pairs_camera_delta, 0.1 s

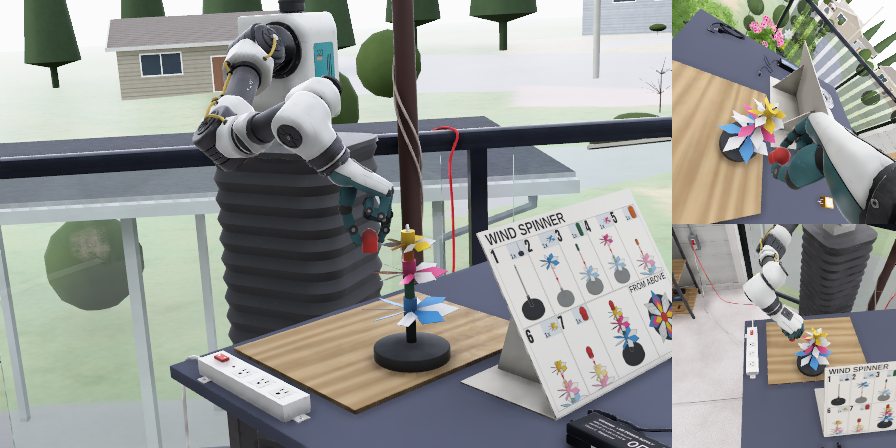R 54 20 1347, 5 97 24, 97 -11 22, 13, tips 15 28 124, 15 66 125, 7 45 63, -10 42 56, -22 41 51. Base. Camera 595, -6 -97 -24

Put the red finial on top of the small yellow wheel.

position x=+22 y=-34 z=+16 rotation rx=-0.5 ry=-9.2 rz=-2.3 grip=-13 thumb thumb_x=+1 thumb_y=+13 thumb_z=-4 index index_x=+2 index_y=-13 index_z=-3 middle middle_x=+0 middle_y=+0 middle_z=+0 ring ring_x=+0 ring_y=+2 ring_z=-1 little little_x=+1 little_y=+0 little_z=+0 | base forward=+0 left=+0 turn_left=+0.0
